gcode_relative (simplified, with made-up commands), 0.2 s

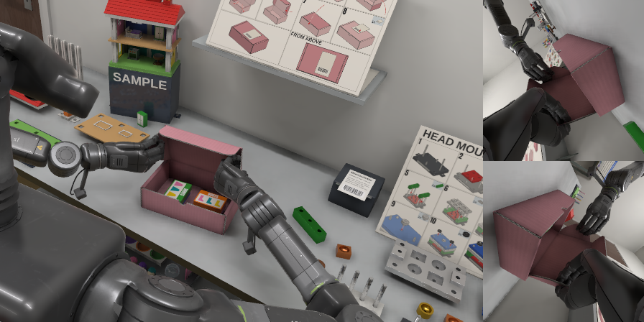R 606 -111 137, 98 10 -19, -11 99 -2, 0, tips 16 37 123, 21 49 124, 3 52 125, -12 54 120, -27 51 109. L 584 118 132, 99 -6 -9, 6 100 0, 0, tips 13 -39 123, 21 -52 125, 5 -57 124, -12 -63 121, -28 -57 109. Base. Camera -232 -383 793, 78 25 -58, 39 -91 13

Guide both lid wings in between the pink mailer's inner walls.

G4 P0
